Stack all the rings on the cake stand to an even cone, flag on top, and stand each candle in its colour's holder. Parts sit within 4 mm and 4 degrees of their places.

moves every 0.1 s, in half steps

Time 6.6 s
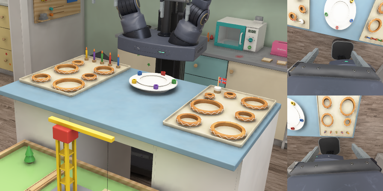C522 R459591765500600500408500540110e457527844 L542598733500600500408500540110e596527788

R500498502 L500498502
B502503499
B506512496
B512525492
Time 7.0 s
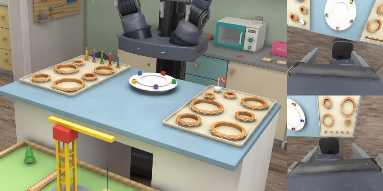C522 R460591764500600500409500541110e458527842 L543598731500600500409500541110e597527786

B518537488
B523547484
B526553482
B528557481
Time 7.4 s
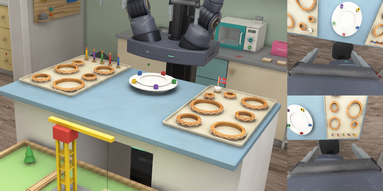C522 R471591750500600500411500545110e471527830 L552598713500600500411500545110e607527769

B529558481
B527554482
B524548484
B520540486
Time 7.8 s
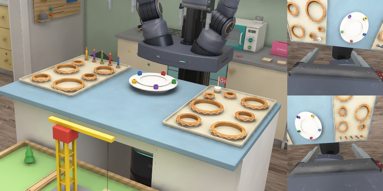C522 R482591734500600500413500549110e486527814 L562598693500600500413500549110e619527745

B515531490
B508518494
hold
hold
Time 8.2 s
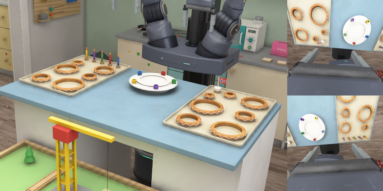C522 R485591730500600500414500551110e492527808 L564598688500600500414500551110e624527736

hold
hold
hold
hold
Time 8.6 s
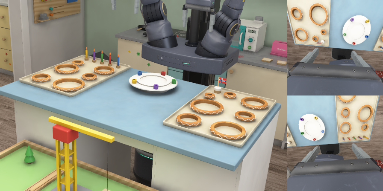C522 R485591730500600500414500551110e492527808 L564598688500600500414500550110e624527737

hold
R489508498500500500460 L505508493500500500460
R476520490500502500460 L510520480500500500460
R458534482500504500460 L515538462500502500460
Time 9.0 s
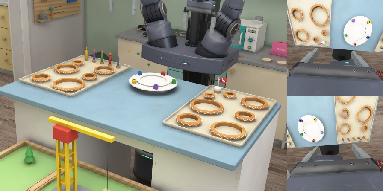C522 R482594729500600500414500551110e491528807 L565601685500600500414500551101e623527736

R446544474500506500500 L519548449500504500500
R435554470500508500500 L525558438500506500460
R426562466498510500460 L527562430498506500460
R424564464498512500460 L529566427498506500460
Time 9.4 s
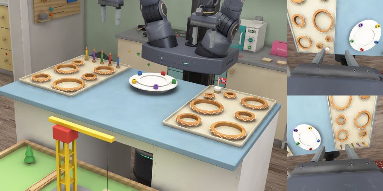C522 R467606721500600500417500556060e487531798 L570613671500600500416500554059e619529729

R424566464498512502460 L529566427498506500461
R428564463498512502474 L529564429498508500500
R426564466500512500500 L529564429498508500500
R426566466500514500500 L529566429500506500500
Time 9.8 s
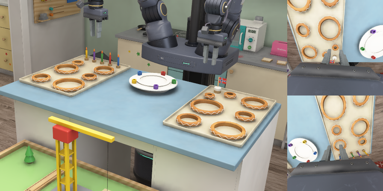C522 R452620714501600501423500564026e480538785 L576628656500600500419500558027e614534717

R428566465498514500500 L527566431500506500500
R430566465498512500500 L527566431498508500500
R428566465498512502500 L528568433498508500500
R428568467500512502500 L524570436498506500500
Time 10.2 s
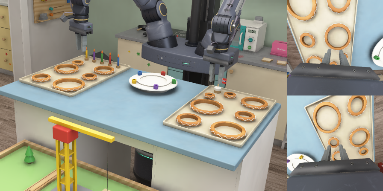C522 R436635706500600500429500571026e472549773 L581642641500600500422500563027e611543704

R428570467500512500500 L525572438498504500500
R430572467498510500500 L520566447498504500500
R435572468498510502500 L517556460
R446568474498508502500 L510542476
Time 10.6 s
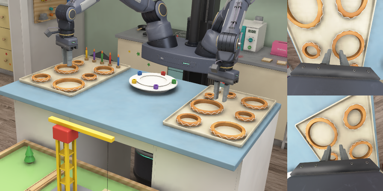C522 R422650699500600500435500576026e465567763 L585656631500600500423500564027e609554694

R460556481498506500500 L506528489
R471542489 L504516497
R487528494 L500506500500502500500
R496516499
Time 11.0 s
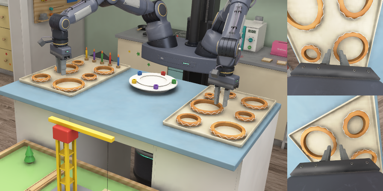C522 R417659696500600500436500577026e462579758 L586659629500600500424500565027e609557692

R498508500 L500498502
hold
hold
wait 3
R503496504 L501496504
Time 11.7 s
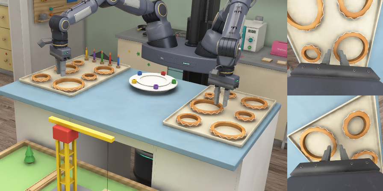C522 R417659696500600500436500577026e462580757 L586659630500600500424500565027e609557692

hold
hold
hold
R502514502
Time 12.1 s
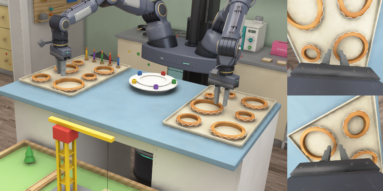C522 R417659696500600499436500577026e462580758 L586659630500600500424500565027e609557692

R502528502
R503532504
R501526504
R500518502
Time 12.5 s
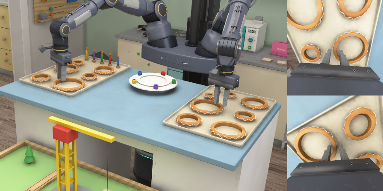C522 R417666696500600500436500577026e462582757 L586659630500600500424500565027e609557692

R502512502
R502504502
hold
R500498502502498500484
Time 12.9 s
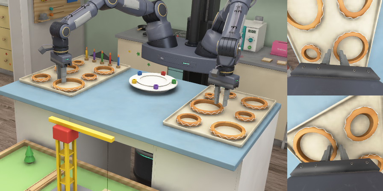C522 R417667696500600500436500577026e462583757 L586659630500600500424500565027e609557692

hold
R502498502500500500500
hold
hold
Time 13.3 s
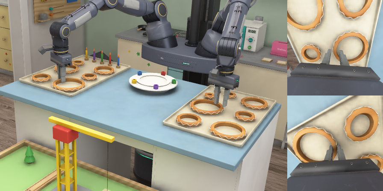C522 R417667696500600500436500577014e462583757 L586659630500600500424500565027e609557692

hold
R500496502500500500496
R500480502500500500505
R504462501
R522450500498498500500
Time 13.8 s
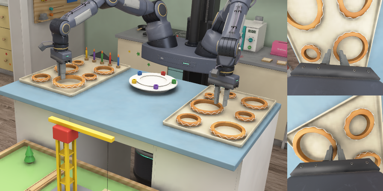C522 R418662696500600500436500577014e462581757 L586659630500600500424500565027e609557692

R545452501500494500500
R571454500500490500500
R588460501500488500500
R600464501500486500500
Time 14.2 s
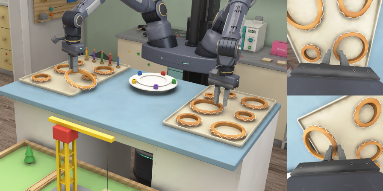C522 R433653696499600500430500572017e467567760 L586659630500600500424500565027e609557692

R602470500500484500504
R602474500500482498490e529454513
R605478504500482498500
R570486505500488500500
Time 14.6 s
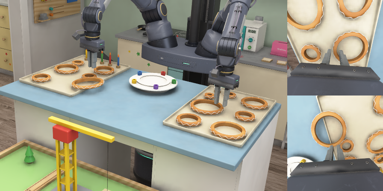C522 R454648696500600500422500563011e474555763 L586659630500600500424500565027e609557692

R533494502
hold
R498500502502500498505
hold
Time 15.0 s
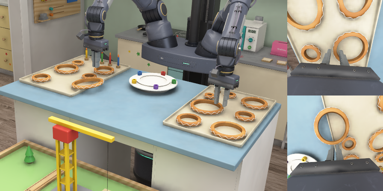C522 R456648696500600500421500562005e476554764 L586659630500600500424500565027e609557692

hold
R501500504500506500521
R499502504502512498500
R499502504504520497500
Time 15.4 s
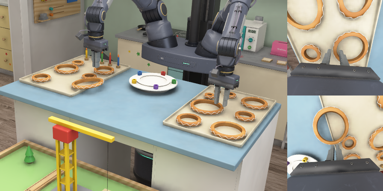C522 R456648696501600501425500566007e476554763 L586659630500600500424500565027e609557692

R499504506505526495500
R502504508505532495500
R499504506505536493500
R501502506505536493500
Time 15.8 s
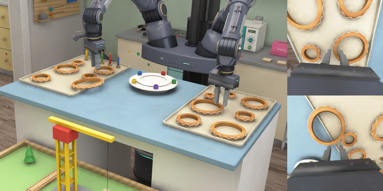C522 R456649697506600504443500582026e476556762 L586659630500600500424500565027e609557692

R501504506504536491500
R501502504504538491500
R499502504504538491500
R501504506502536491500
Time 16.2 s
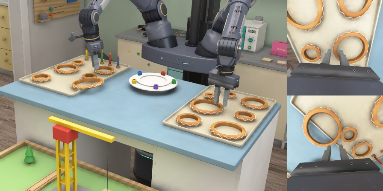C522 R456650698514599505467500594026e475557761 L586659630500600500424500565027e609557692

R501504506502536491500
R501502504502538491500
R500502502500538492500
R501504504500536492500
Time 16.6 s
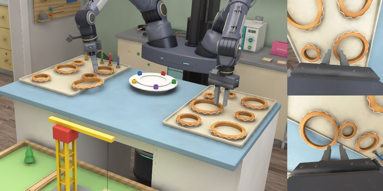C522 R456651698521598501494500600026e474558761 L586659630500600500424500565027e609557692

R501504504500536490500
R500502502498538490500
R500502502498538490500
R500502502498536492500
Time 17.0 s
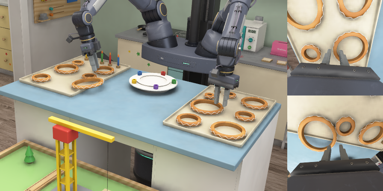C522 R456652699527596494521500598026e472558763 L586659630500600500424500565027e609557692

R498504502498536492500
R498502502496532493500
R500502502496526493500
R500500502497518496500
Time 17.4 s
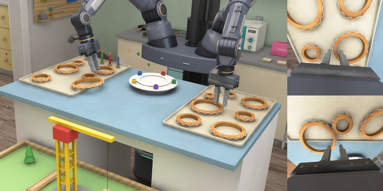C522 R456653698530594486542500591026e471557766 L586659630500600500424500565027e609557692

R501502504498512498500
hold
R499500504
R498500502
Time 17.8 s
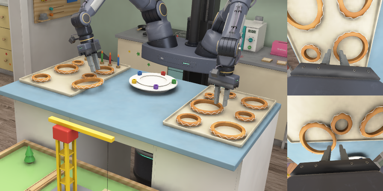C522 R456653699530594484545501589026e471556767 L586659630500600500424500565027e609557692

hold
hold
hold
R504520499502506498500
R506538499502510498500
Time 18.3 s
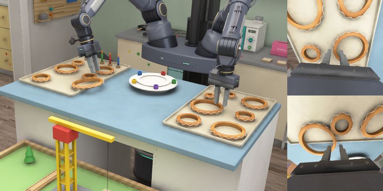C522 R456656698530594484547499588026e470557766 L586659630500600500424500565027e609557692

R504546499500510500500
R502536500
R500526502
R500514502
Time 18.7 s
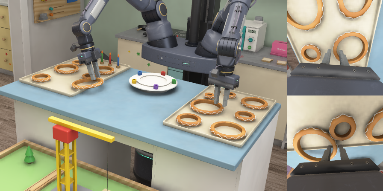C522 R456663698529594483550500586026e469561764 L586659630500600500424500565027e609557692

R502506502
hold
hold
R500498502500500500484
hold
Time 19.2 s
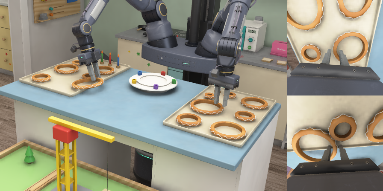C522 R456664698529594483550500587026e469561763 L586659630500600500424500565027e609557692

hold
hold
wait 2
R500496500500500500497
R500480500500500500497
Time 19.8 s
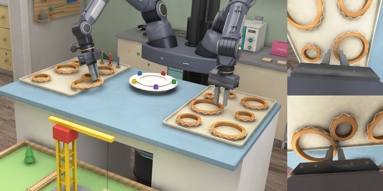C522 R456664698529594483550500587013e469561763 L586659630500600500424500565027e609557692

R502462502500498500497
R520448506500494502497
R540446508500486502497
R566448514501476504497
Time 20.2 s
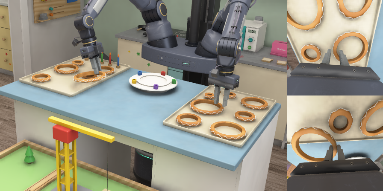C522 R460655699529594485546500589013e472555766 L586659630500600500424500565027e609557692

R585454516503468506497
R593464518504464507497
R592472521502464508497
R588482522502464508497
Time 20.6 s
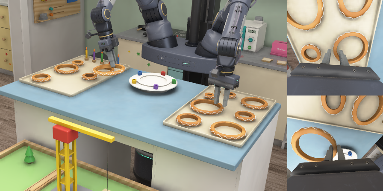C522 R478647702527596494523500597013e481546768 L586659630500600500424500565027e609557692

R587488520502462508497
R587494520501464506497e526484499
R590500521501464506497
R590510523499464506506
